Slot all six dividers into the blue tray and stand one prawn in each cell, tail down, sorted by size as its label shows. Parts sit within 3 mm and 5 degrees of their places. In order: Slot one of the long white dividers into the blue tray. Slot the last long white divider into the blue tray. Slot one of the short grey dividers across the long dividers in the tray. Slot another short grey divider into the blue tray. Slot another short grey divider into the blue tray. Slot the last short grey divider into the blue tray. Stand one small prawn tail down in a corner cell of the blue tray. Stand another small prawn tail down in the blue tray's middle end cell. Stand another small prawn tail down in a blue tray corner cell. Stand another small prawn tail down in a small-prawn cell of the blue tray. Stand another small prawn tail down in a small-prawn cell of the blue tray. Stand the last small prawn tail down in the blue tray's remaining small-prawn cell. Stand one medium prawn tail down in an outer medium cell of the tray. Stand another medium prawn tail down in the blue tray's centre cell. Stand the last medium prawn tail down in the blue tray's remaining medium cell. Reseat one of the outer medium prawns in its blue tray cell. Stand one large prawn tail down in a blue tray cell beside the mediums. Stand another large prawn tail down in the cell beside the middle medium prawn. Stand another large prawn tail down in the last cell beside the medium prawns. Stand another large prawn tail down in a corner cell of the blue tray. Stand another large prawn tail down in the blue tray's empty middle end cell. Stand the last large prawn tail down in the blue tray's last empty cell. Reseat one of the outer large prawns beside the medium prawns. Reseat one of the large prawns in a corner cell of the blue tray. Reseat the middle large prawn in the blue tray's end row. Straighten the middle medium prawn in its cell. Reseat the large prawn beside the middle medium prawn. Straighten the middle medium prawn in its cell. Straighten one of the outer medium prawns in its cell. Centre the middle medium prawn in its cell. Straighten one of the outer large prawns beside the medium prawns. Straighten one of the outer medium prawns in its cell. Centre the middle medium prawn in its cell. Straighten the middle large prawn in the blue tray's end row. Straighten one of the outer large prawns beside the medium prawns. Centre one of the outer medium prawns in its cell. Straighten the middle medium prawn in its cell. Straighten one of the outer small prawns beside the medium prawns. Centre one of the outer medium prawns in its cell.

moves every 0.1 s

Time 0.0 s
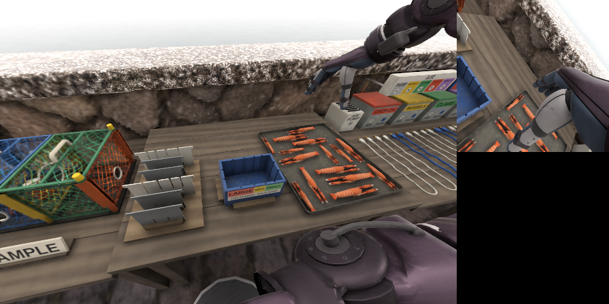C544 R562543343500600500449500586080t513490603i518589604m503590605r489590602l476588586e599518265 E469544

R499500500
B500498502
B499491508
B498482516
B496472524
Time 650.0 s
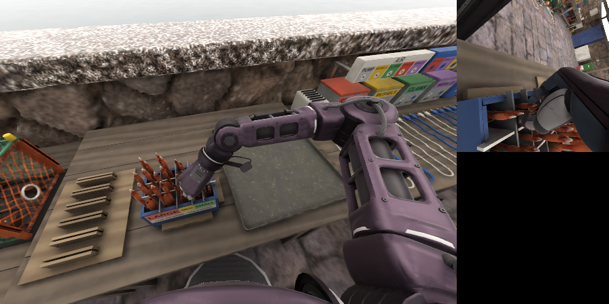C550 R477600297472594520443500418011t513522605i512555606m505537563r492534556l482533550e566549309 E499550

Rm500500498r500500498l500500498
Rt500505499i500496499m500500497
Rr500500498
Rl500500499
Rt500503500
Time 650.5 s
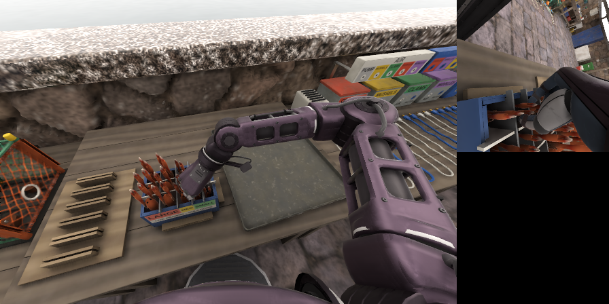C550 R477600297472594520443500418009t513524604i513554605m506537560r492534553l482533548e566549309 E499550

hold
hold
R499499499
R499498499
R499497500500499500500
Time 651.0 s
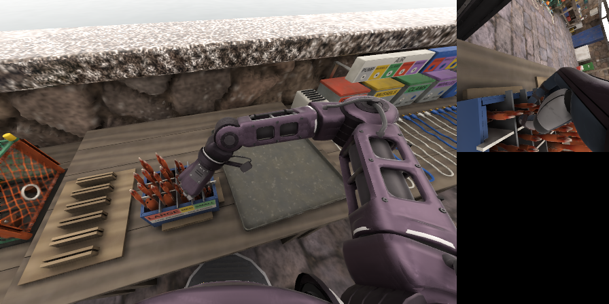C550 R477600297472594520443500418010t512523605i513554605m506537560r492534553l482533548e566549309 E499550

R500497500500498500500
R500498500500496500500
R500499501500494500500
R500500501500493500500
R501500501500493500500
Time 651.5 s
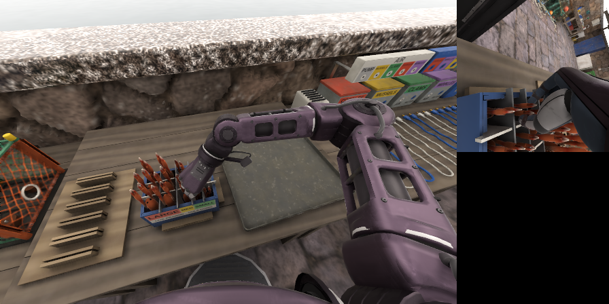C550 R477599298470594517450500413010t512523605i513554605m506537560r492534553l482533548e565551309 E499550

R501500500500494500500
R500500500500496499500
R499501500500498499500
R499502499
R499503499
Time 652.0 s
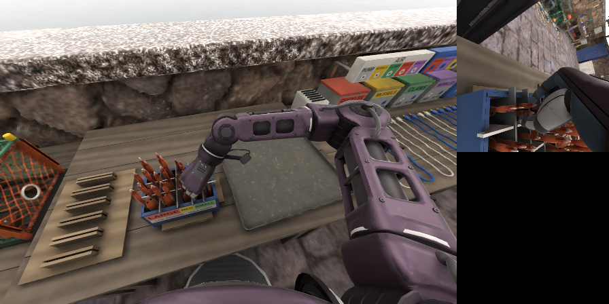C550 R478600298470594516455500411010t512523605i513554605m506537560r492534553l482533548e565552309 E499550

R499503499
hold
hold
hold
R500501499i500498500
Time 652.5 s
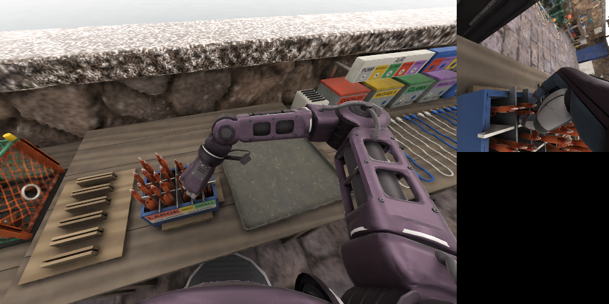C550 R478600298469594516455500411010t512523605i513554605m506537560r492534553l482533547e565552309 E499550

Rt500501500i500499500
Rt500499500i500501500
Rt500496500i500503500
Rt500495500i500505500
hold
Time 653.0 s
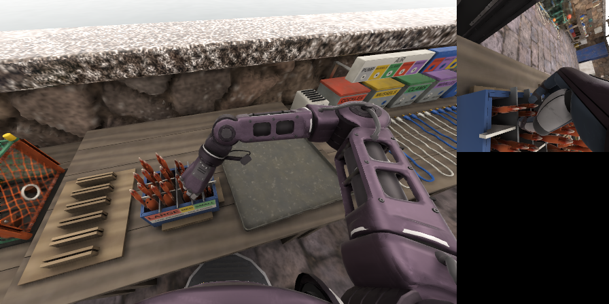C550 R478600298470594516455500411016t512519605i513558606m506537560r492534553l482533548e565552309 E499550

Rm500500501r500500501l500500501
Rm500500502r500500502
R499499499l500500501
R501494498t500501500l500500501
R503488497m500500501r500500501
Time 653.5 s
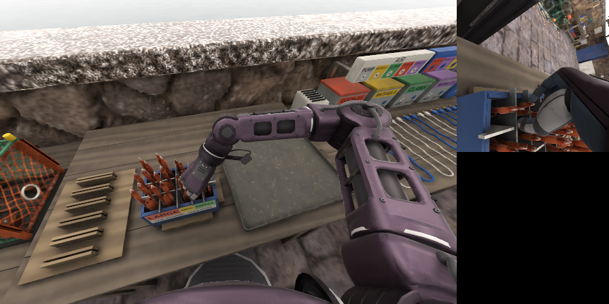C550 R479599298470594516455500411017t512518605i513560606m506537561r492534555l482533549e565552309 E499550

R505481496l501500501
R507476495e509483496
R509470494
R510466494
R508470494
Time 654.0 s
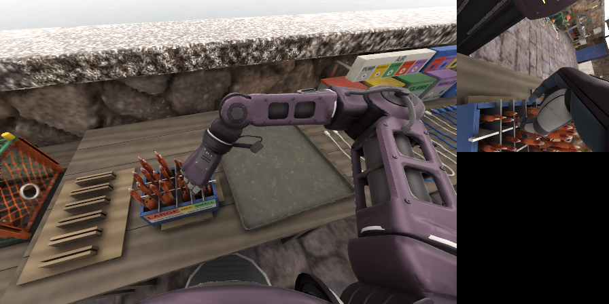C550 R483584296470594516454500411017t512519605i513560606m506537562r492534555l482533550e570543307 E499550

R505479496
R502490498
hold
hold
hold
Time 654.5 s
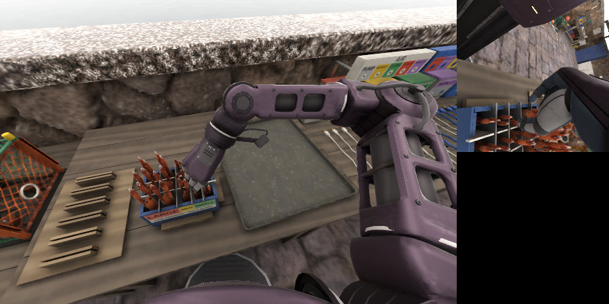C550 R484581295470594516455500411017t512519605i513560606m506537562r492534555l482533550e571541306 E499550

hold
hold
hold
R497498500499504500500t500498500i500502500
R495497501497509499500
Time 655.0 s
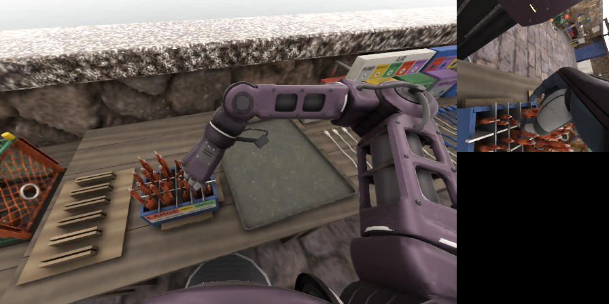C550 R484580295470594516452499413018t512518605i513561606m506537562r492534555l482533550e571541306 E499550

R492495502494516497500e501488498
R490494503492522496500
R488492504490527496500
R487492504489530496500
R487493504488532495500e496475495
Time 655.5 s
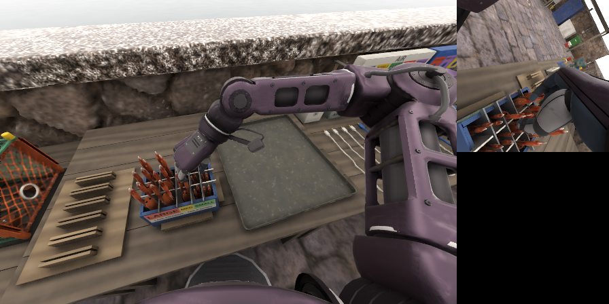C550 R479577297482598510420492441020t512517605i513562606m506537562r492534555l482533550e570534305 E499550

R487494505489532495500e493471494
R487495505489532495500e491469493
R487497505489532496500e488469492
R487500505488532496500e485467490
R488501505489531495500e480465488
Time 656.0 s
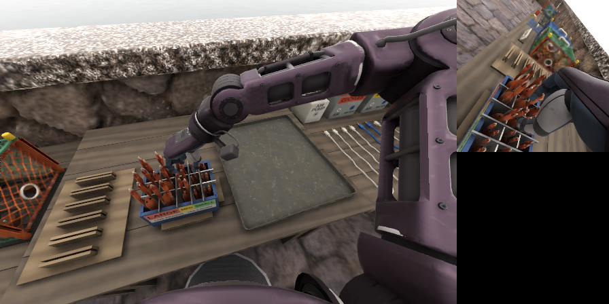C550 R474576300493600497401493493020t512517605i513562606m506537562r492534555l482533550e565519301 E499550

R488501505489529495500e478465487
R489500505490527496500
R491500504493521497500
R495501502495514498500
R497500500498507499500
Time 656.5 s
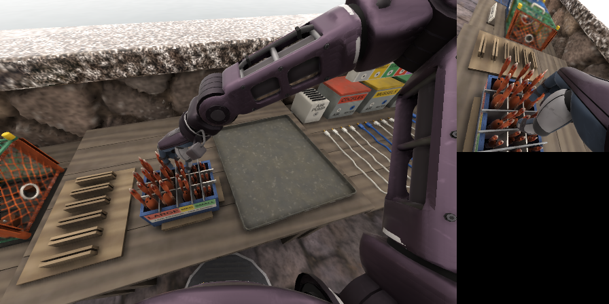C550 R470576301495599486404500529020t512517605i513562606m506537562r492534555l482533550e555505296 E499550

R499500500
hold
hold
hold
R498506499501496500500
R497514498502493499500
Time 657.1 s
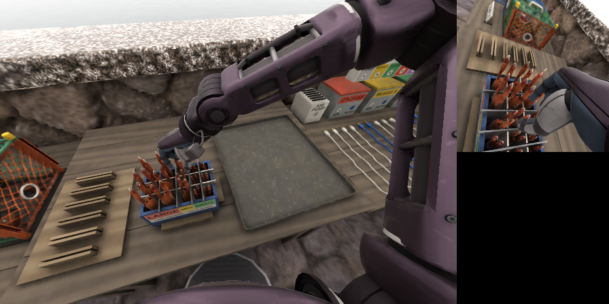C550 R470577302496599486404500529020t512517605i513562606m506537562r492534555l482533550e555505296 E499550

R497522497503489499500
R497527497503489499500
R497526497502492499500
R498523497
R499519497e491504504
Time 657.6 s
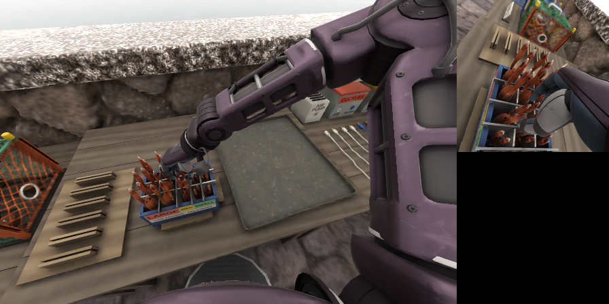C550 R469589300499599489401501515020t512517605i513562606m506537562r492534555l482533550e550511301 E499550

R499516497e494505504
hold
R499503500
R500502500500500500500
Rt500507500i500494500
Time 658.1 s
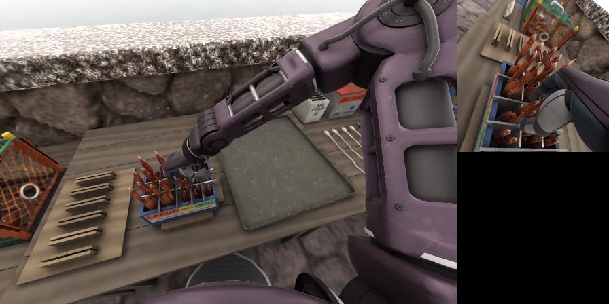C550 R469593300498599489401500515020t512517605i513562606m506537562r492534555l482533550e549513302 E499550

hold
Rt500506500i500493500
Rt500502499i500496499
Rt501506498i501493498m500500499r500500499l500500499
Ri501494498m500500497r500500497l500500498
